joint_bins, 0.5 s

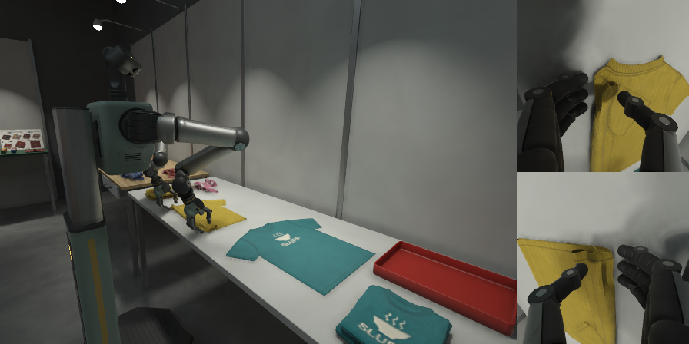R joints 85 18 -139 141 -77 -62 39, 313 -183 34, 42 -1 -91, -91 1 -42, 40, tips 0 -30 145, 23 28 146, 0 28 147, -23 28 147. L joints 80 31 -131 141 -76 -64 23, 316 189 33, 42 0 -91, 91 -1 42, 40, tips 0 29 145, 23 -28 147, 0 -28 147, -23 -28 146. Torso joints 778. Base. Camera -231 -1149 533, 66 72 -22, 74 -67 1

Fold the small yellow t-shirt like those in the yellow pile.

144 150 141 137 151 158 88 82 128 128 128 128 128 128 128 128 128 128 128 128 141 136 138 136 132 160 117 82 128 128 128 128 128 128 128 128 128 128 128 128 128 128 128 128
